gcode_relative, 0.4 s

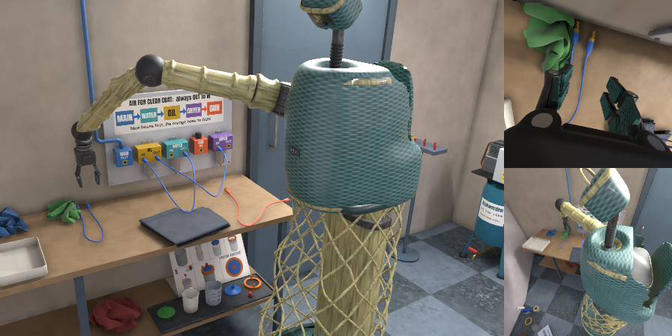R 724 -772 960, -2 -3 -100, -100 8 2, 60. Base. Camera 1121 1188 1774, -50 -79 -36, -85 52 3

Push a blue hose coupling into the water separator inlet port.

G91 G1 X-1.7 Y-38.5 Z-56.8
